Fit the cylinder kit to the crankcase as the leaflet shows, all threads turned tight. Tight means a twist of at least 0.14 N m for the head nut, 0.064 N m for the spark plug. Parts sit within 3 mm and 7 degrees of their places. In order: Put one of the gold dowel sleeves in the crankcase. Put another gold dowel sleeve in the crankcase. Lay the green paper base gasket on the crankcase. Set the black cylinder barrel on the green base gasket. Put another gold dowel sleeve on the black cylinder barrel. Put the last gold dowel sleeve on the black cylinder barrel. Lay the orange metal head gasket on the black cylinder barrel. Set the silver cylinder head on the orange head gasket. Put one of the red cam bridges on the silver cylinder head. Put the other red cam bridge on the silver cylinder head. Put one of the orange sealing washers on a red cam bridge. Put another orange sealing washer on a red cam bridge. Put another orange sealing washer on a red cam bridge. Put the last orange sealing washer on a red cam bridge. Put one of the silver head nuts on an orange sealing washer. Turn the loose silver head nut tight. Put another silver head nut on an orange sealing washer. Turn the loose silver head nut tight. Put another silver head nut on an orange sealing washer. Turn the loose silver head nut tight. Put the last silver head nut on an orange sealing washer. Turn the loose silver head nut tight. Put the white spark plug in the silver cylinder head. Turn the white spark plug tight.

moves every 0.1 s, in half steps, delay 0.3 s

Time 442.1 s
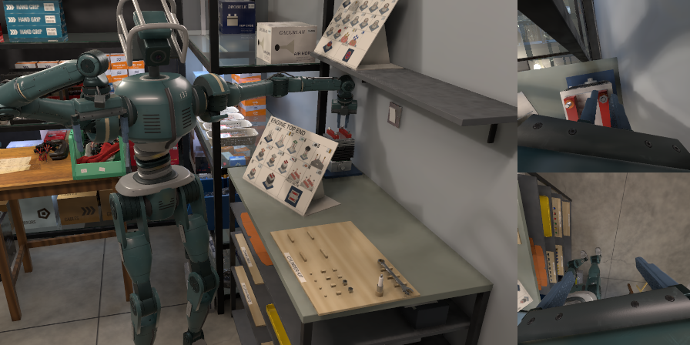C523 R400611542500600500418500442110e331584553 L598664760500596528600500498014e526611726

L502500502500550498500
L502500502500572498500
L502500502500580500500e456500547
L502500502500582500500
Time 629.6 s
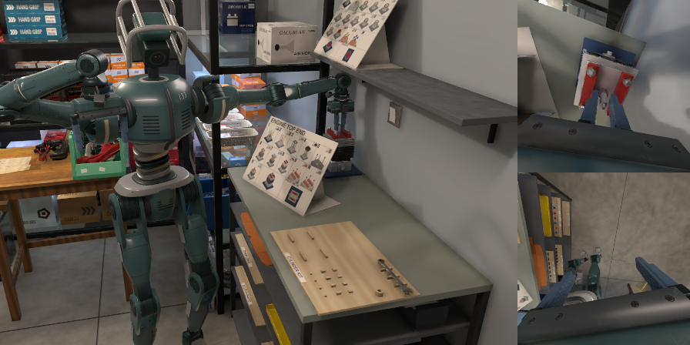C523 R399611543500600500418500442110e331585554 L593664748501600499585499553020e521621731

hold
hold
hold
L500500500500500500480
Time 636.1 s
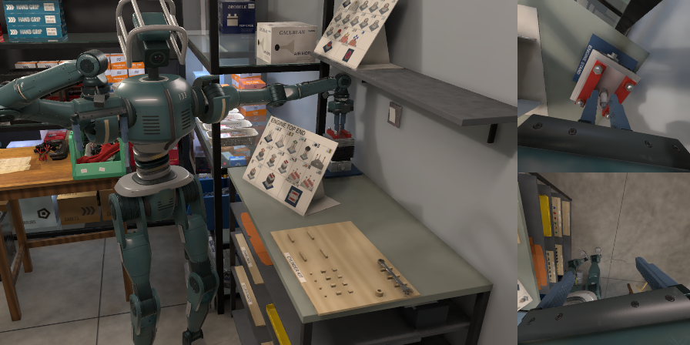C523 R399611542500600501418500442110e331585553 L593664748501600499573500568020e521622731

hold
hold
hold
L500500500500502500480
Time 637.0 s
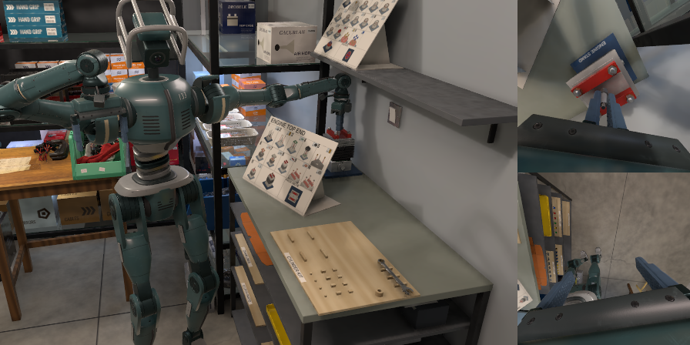C523 R399611542500600500418500442110e331585554 L593664748501600500551500586011e521622731

L500498500500526500500
L500498500502570498500
L500498500502602498500
L502498500502612498500
L502498500502614498500
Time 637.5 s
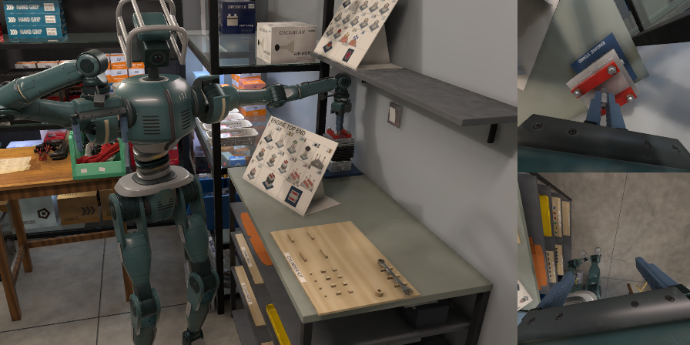C523 R399611543500600500418500442110e331585554 L593664748501600500563500578010e521622732

L502500500502616496500e500504500
L500500500502616496500
L502500500502614496500
L502500500502614496500
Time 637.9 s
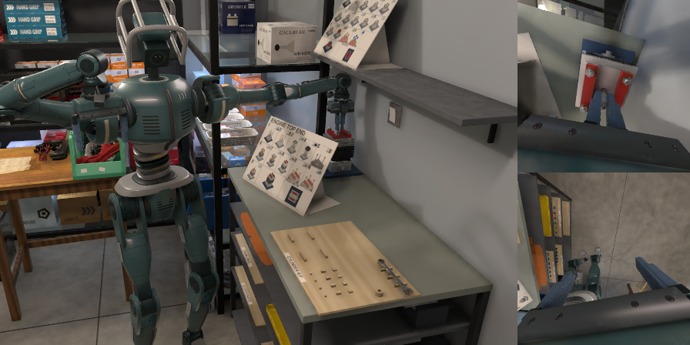C523 R399611543500600500418500442110e331585554 L593664748500600499600500506010e521621731

L502500500502616496500
L502500500500616496500
L502500500500616496500
L502500498500614494500e496510506
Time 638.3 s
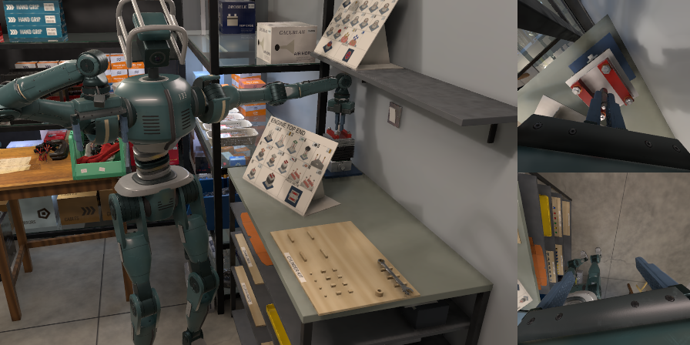C523 R399611543500600500418500442110e331585553 L593664748500600500570500429010e521620731

L502500498500614494500
L502500498500616496500
L500500500500616498500
L500500500500614498500
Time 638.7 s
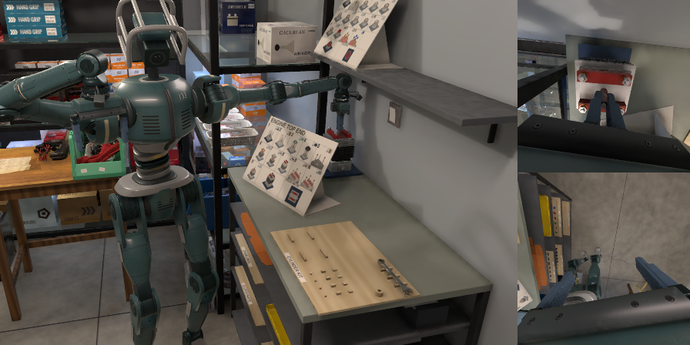C523 R399611543500600500418500442110e331586553 L593664748500600500493501400010e521620732

L502500500500614498500
L502500498500616496500
L502500498500616496500
L502500498500616496500e500508500
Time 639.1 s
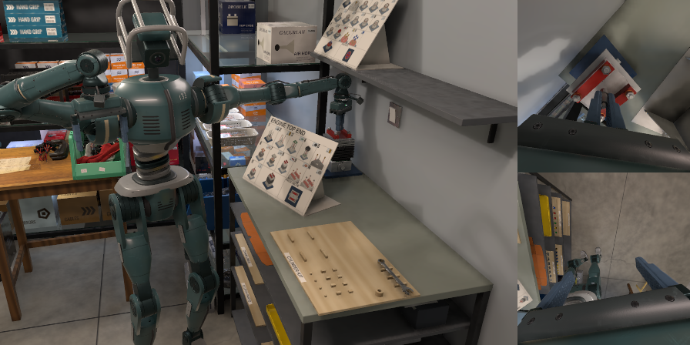C523 R399611543500600500418500442110e331585554 L593664748500600500420500440010e521619732

L502500498500614496500
L502500498500614496500
L502500500500616496500
L502500498500590496500
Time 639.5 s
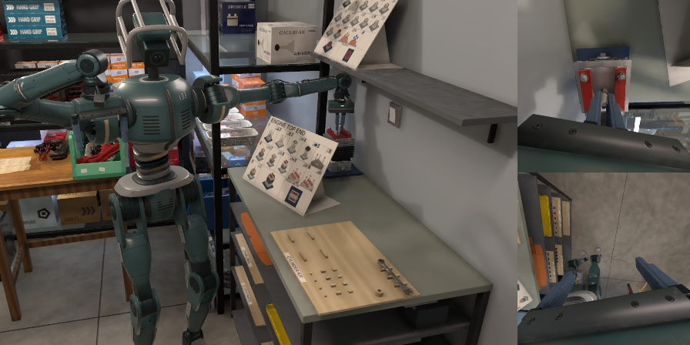C523 R399611543500600500418500442110e331585553 L593664748500600500402500521010e521619732

L502500498500544496500
L502500498500512496510
hold
hold
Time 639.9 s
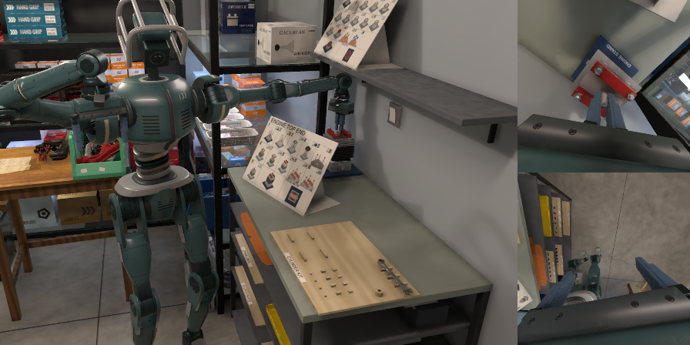C523 R399611543500600500418500442110e331585553 L593664748500600500440500580010e521618732

hold
L500500502498474500500
L500500502498426500500
L500500500498394502500
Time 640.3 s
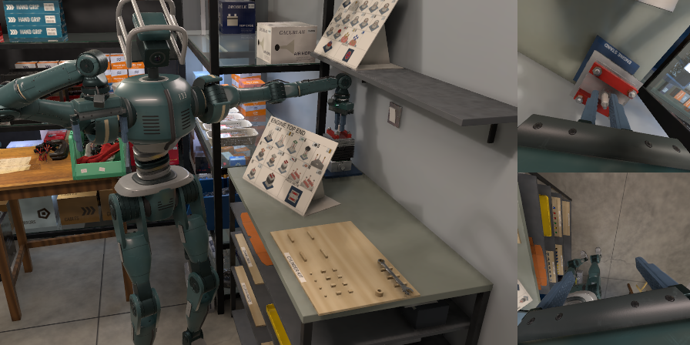C523 R399611542500600500418500442110e331585553 L594664748501600500441500581020e520619733

L500500500498382502500
L500500500498382502500e502506498
L500500500498382502500
L500500500498380504500
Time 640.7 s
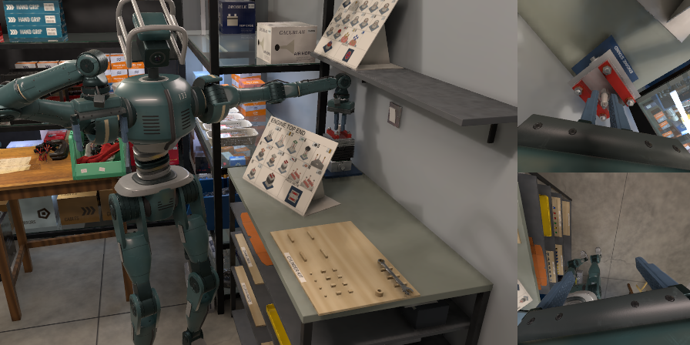C523 R399611543500600500418500442110e331585553 L593664748501600500407501537020e520619733

L498500502498380504500
L500500500500382502500
L500500500500382502500e498508498
L500500500498382502500
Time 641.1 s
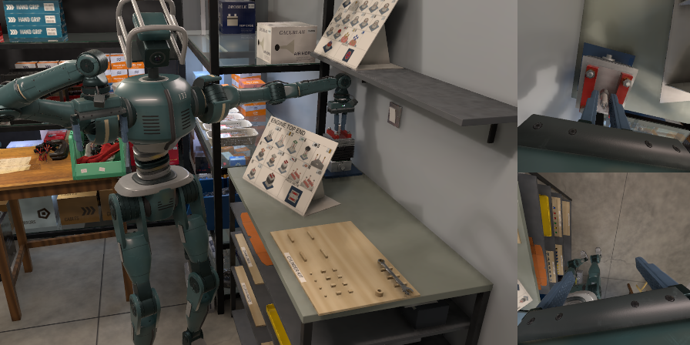C523 R399611543500600500418500442110e331585553 L594664748501600500413501451020e521619732

L500500500498382502500
L500500500498382502500
L500500500498382502500
L500500500498380502500e498506498
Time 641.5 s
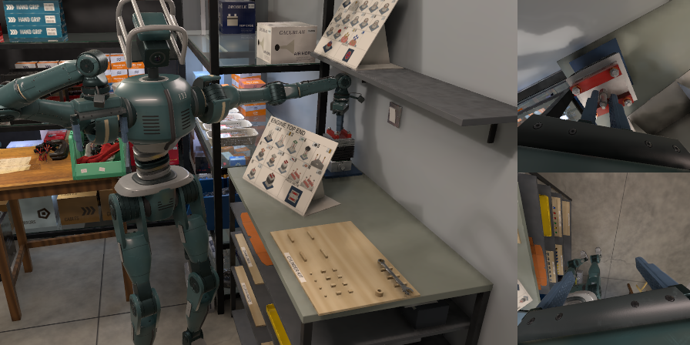C523 R399611542500600500418500442110e331585553 L593664748501600500482500402020e521620732

L500500500498380502500
L500500500498382502500
L500500500498382502500
L500500500498382502500e498506498
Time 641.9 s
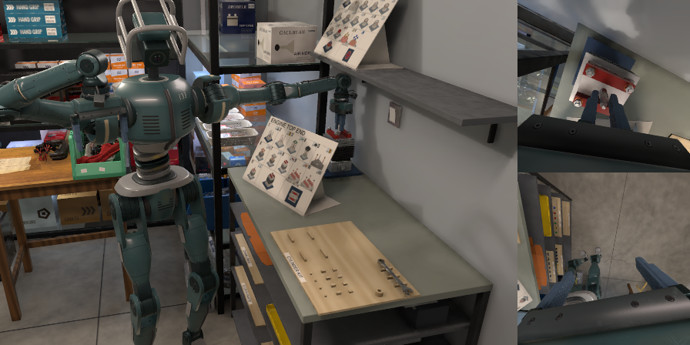C523 R399611543500600500418500442110e331585554 L594664748501600500564499424020e521621732

L498500500498382502500
L500500500498382502500
L500500502500380502500
L500500500500390502500e502506496
